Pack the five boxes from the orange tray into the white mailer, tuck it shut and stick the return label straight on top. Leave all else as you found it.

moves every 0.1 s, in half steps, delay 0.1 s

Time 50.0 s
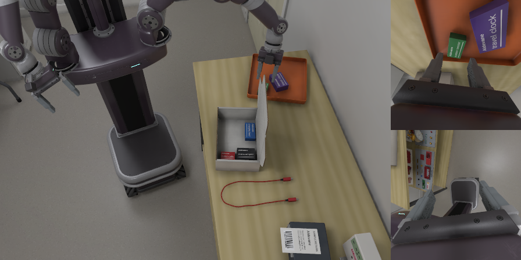C556 R369718431539591486416529455094e355614484 L555762492488593466594501467053e508666514

hold
Re500502500 L494520489e511502494
L488538481500500500497e515512490
L490542485e512522492
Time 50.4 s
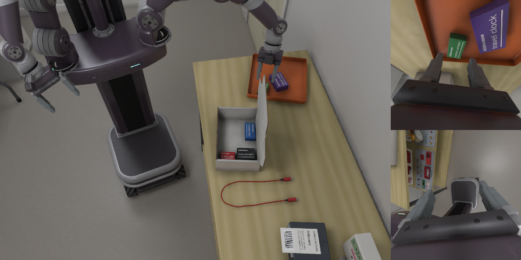C556 R369718431539591486416529455094e355614484 L555764491488593466595500468053e509666513

L495538494501500497497e509524495
L497536499e510524497
L497532499500500500500
L498518501
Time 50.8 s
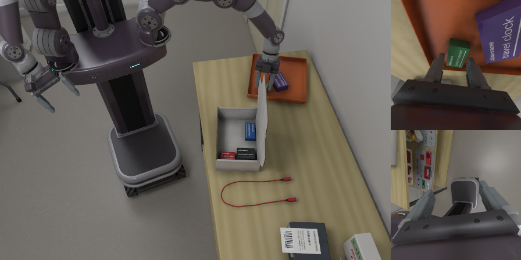C556 R369718431539591486416529455094e355614484 L553773489488593466595500467047e512671512

hold
hold
L497496499500500500495
hold
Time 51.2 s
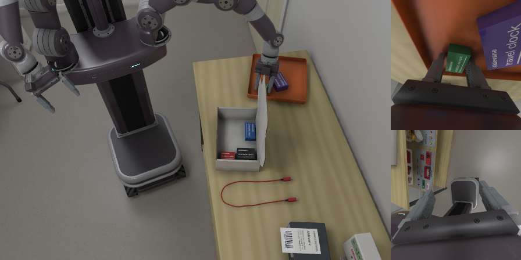C556 R369718431539591486416529455094e355614484 L553776489488593466595500467047e512673512

L500498500500500500495
hold
L498498501499500498495
hold
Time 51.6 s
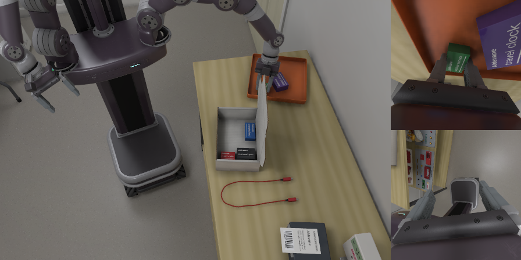C556 R369718431539591486416529455094e355614484 L554776489488593466595500467037e512673512

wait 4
L497496499
hold
hold
hold
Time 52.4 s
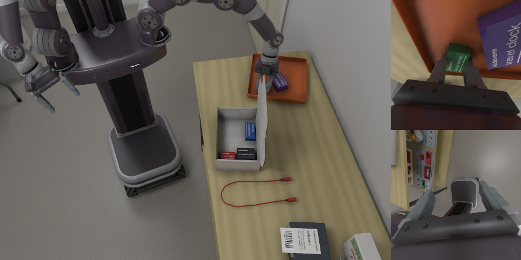C556 R369718431539591486416529455094e355614484 L553776489488593466595500467037e512673512

L499462498
L497424499500498500500
L489408497502494499500
L478414491501488497500
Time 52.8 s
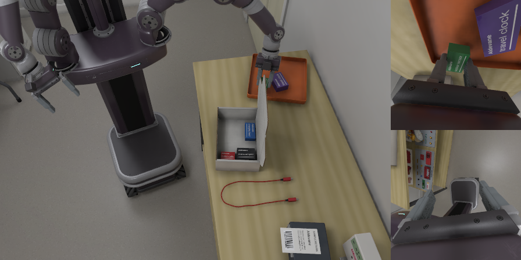C556 R369718431539591486416529455094e355614484 L553765489490593466595499469037e510667512

L462434484502478495500
L450454478503470492500
L443474478503466494500
L441484477503462494500
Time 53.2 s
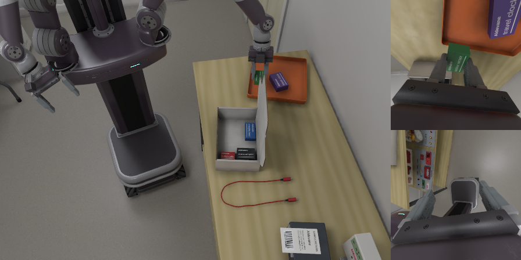C556 R369718431539591486416529455094e355614484 L545753485501594467599494487037e499651510

L441488477503462496500
L442488478502464499500
L454492481501470502500
L468494485499476503500
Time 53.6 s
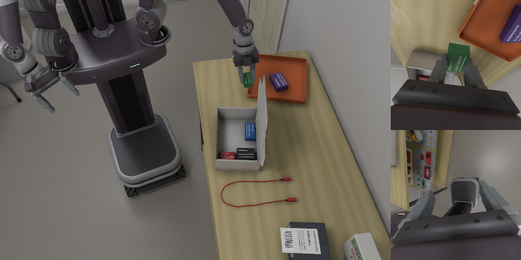C556 R369718431539591486416529455094e355614484 L532751479513595471598492517037e485641506

L473496487497480504500
L472496485498482505500
L474496484500482504500
L476494483500480504500
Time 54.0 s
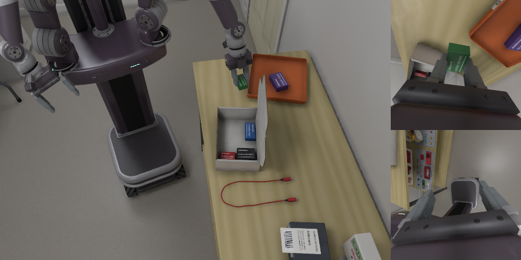C556 R369718431539591486416529455094e355614484 L527751477514595472595495530037e482639504

L476496483499480507500
L477496482499482507500
L478498480500482509500
L480498479502482508500
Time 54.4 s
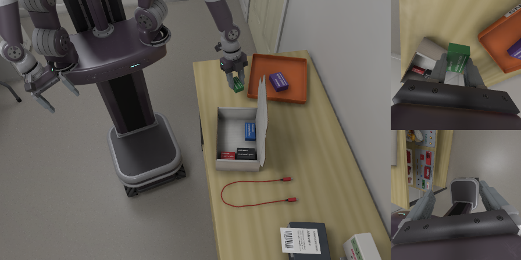C556 R369718431539591486416529455094e355614484 L521750472513596475589500545037e481636500

L480498479501482506500
L482498478501482506500
L479498468504476507500
L478500457505470506500
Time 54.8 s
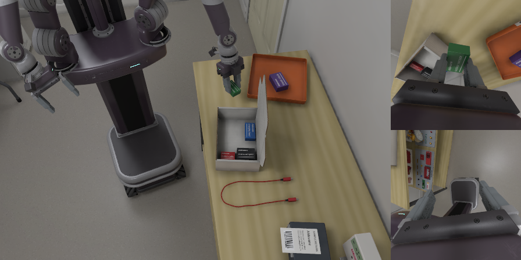C556 R369718431539591486416529455094e355614484 L518750468512597478582502557037e481634497

L481502454508470503500
L488502455506474499500
L490500451503474494500
L494500449503472492500
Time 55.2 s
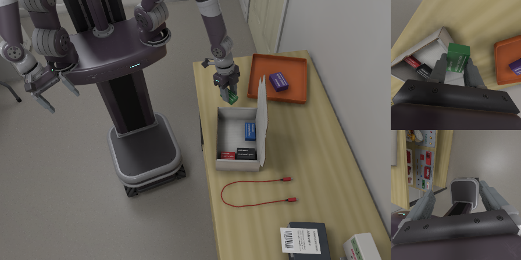C556 R369718430539591486416529455094e355614484 L515751457516598488567498574037e481633484

L497500445500470491500
L499500442499468489500
L499502437496466488500
L499502437493464490500
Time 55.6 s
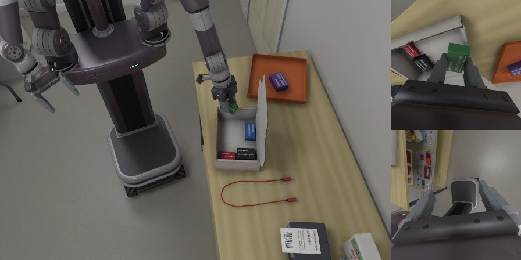C556 R369718431539591486416529455094e355614484 L515751446525597493550494586037e477636478

L498502436492464493500
L497502438492466493500
L496504437492464493500
L498502436490464494500
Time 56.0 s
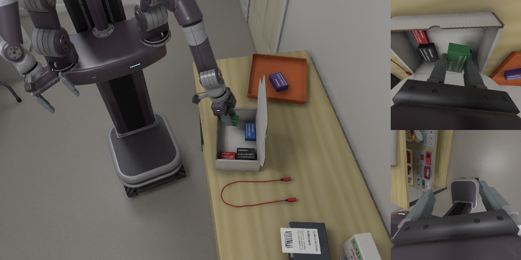C556 R369718430539591486416529455094e355614484 L515752430533594496522496598037e473644468

L497502443491468496500
L497500468493482499500
hold
L499498503
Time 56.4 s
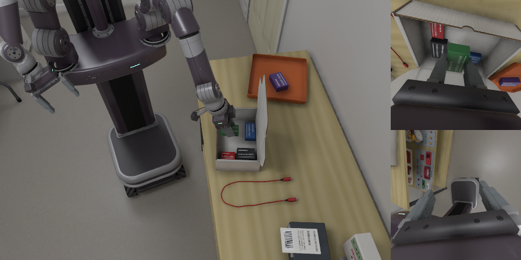C556 R369718430539591486416529455094e355614484 L515753422535593498507500600037e472648463

L499498503500500500500
hold
L501504502
L499528503
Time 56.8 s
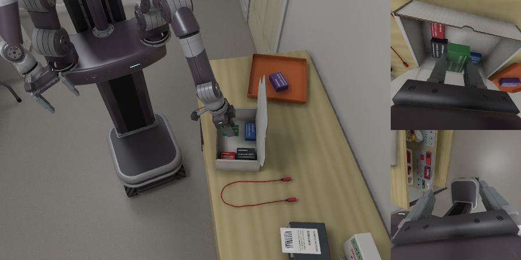C556 R369718430539591486416529455094e355614484 L515753422535594498507500600037e472648463

L499550503
L500560500499500498500
L499564503
L499560503
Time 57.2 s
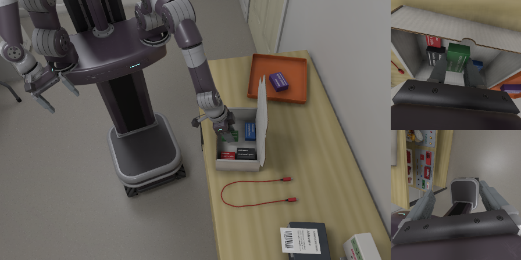C556 R369718430539591486416529455094e355614484 L515764422536593498506500600037e474655460

L498552501
L496538502
L498524501
L499510503
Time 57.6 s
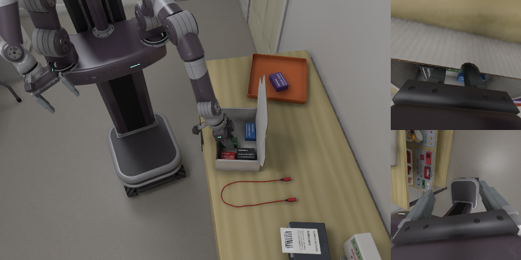C556 R369718430539591486416529455094e355614484 L515775422536593498506500600037e475664457

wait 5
L499498503
hold
hold
L501498502500500500510
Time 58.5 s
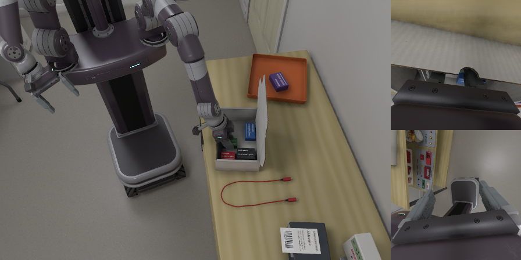C556 R369718430539591486416529455094e355614484 L515776422536593498506500600037e475665457

L501498502500500500508
hold
hold
hold
L498474501
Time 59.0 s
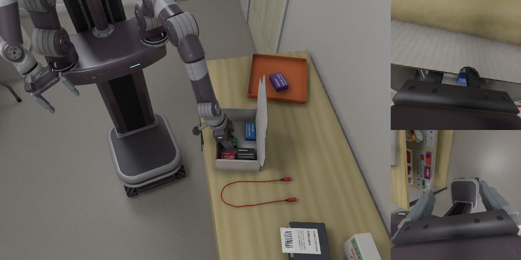C556 R369718430539591486416529455094e355614484 L515776422536593498506500600045e475665457

L498436501
L498412501
L499406503500500500503
L499410512502504504500
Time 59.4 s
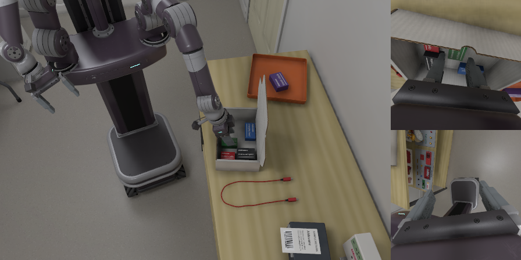C556 R369718430539591486416529455094e355614484 L515765422536593497507500600045e474656460

L499416525502508508504
L499442555504516512500
L499474589505526513505
L500494608506532512500
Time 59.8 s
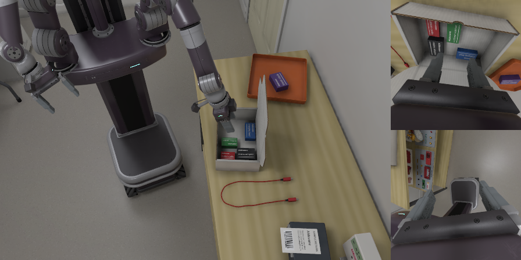C556 R369718430539591486416530455094e355614484 L515748430530595495516500599057e473640472

L500502613508532512505
L498502614509530509500
L498502614509528509505
Re500502500 L506502612506526508500e528474549
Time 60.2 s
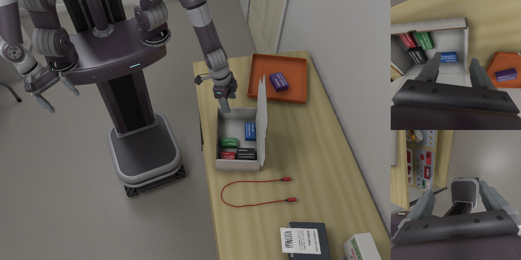C556 R369718431539591486416529455094e355614484 L514748451522597494537498593062e475634482

L516502609503524505500
L530502597499522503500
L545500574496522500500
L555500559495522498503
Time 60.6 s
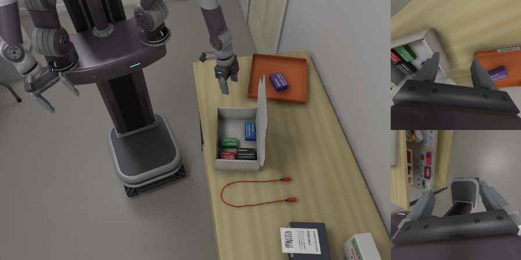C556 R369718431539591486416530455094e355614484 L517749473516598491553499585067e482630493

L574500547495524494500
L594500537494528489500
L606500526495530487500
L606500517494532485500
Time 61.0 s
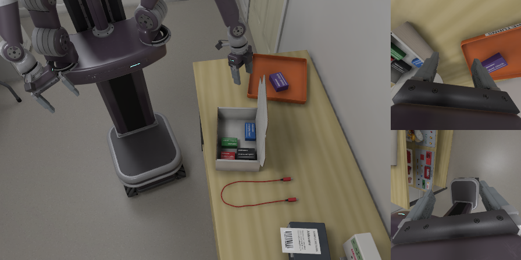C556 R369718431539591486416530455094e355614484 L532749483517597483569501573070e489634503

L586502514494528489500
L564504514495522494500
L552504514495520496500
L551506516495520496500
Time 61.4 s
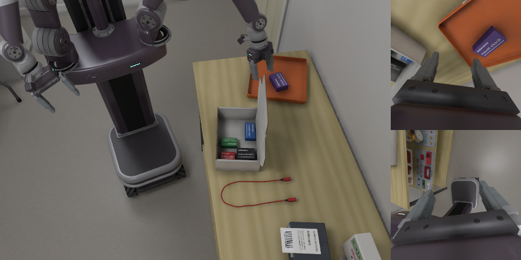C556 R369718431539591486416529455094e355614484 L552749486519595475582499557070e497642508

L561514531496526497500
L571528546497532499500
L563548553497530499500
L547560548497524499500
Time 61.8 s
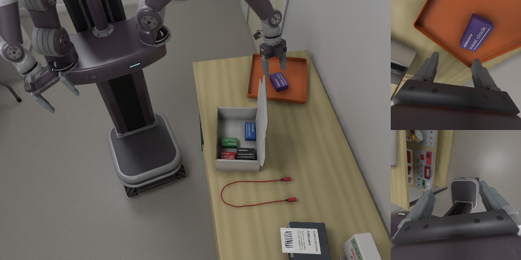C556 R369718431540591486416530455094e355614484 L565753493514594468592500539070e507653514

L526544529499514498500
L507516510
hold
hold
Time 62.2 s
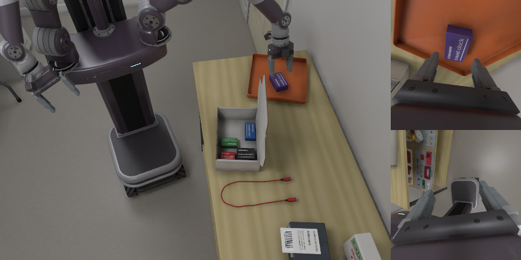C556 R369718431539591486416529455094e355614484 L572762500510593466596500528070e514664518

L498498501500500500500
hold
L501508497
L499526489
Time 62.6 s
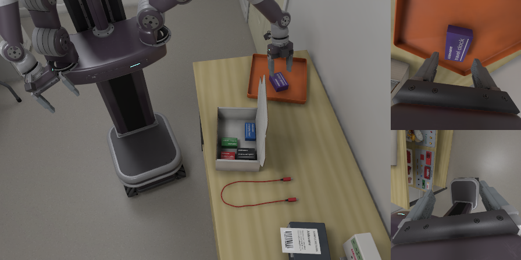C556 R369718431539591486416529455094e355614484 L572762500510593466596500528070e514665518

L500538487500500500497
L499540494
L499536498500500500496
L497532499
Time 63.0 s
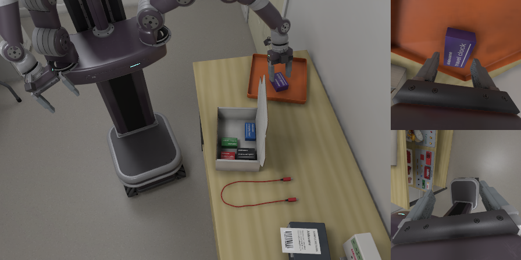C556 R369718431539591486416529455094e355614484 L572769498510593466596500528067e516670517

L497524499
L498512501
hold
hold
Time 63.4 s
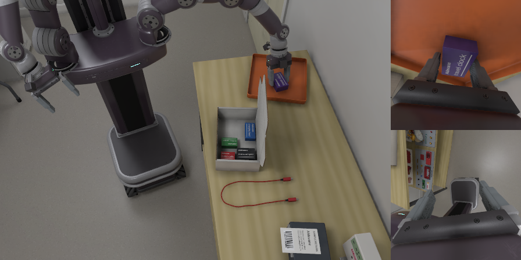C556 R369718431539591486416529455094e355614484 L572775498509593466596501528063e517674517

L497496499499500498495
hold
hold
hold
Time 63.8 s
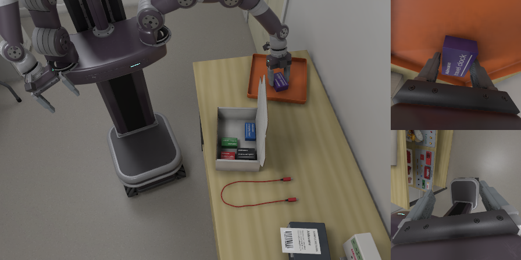C556 R369718431539591486416529455094e355614484 L572775498510593465596500528063e517674517

hold
hold
L498498501500500500495
hold
L498498501500500500495
